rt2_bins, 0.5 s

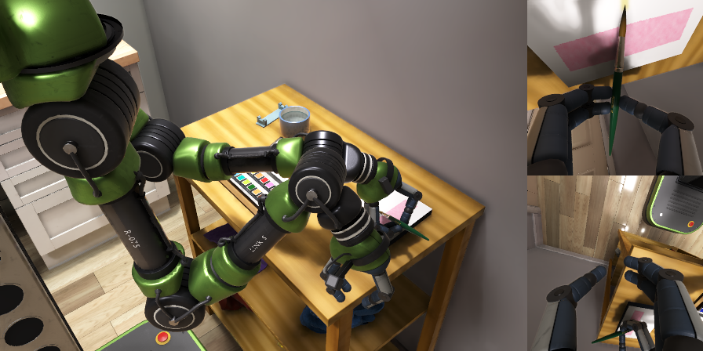R 344 -460 102, 1 0 -100, -34 94 0, 25, tips 0 -21 145, 12 21 147, -12 20 147. L 560 -382 50, 19 -48 -86, 93 -19 31, 7, tips 0 12 129, 12 -11 130, -12 -11 130. Base. Camera -32 -770 771, 43 63 -65, 79 -61 -6

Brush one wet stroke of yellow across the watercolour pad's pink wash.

0 128 128 128 128 128 128 205 128 128 128 128 128 128 128 128 128 128 115 127 128 128 128 255 128 128 128 128 128 128 128 128 128 128 128 128
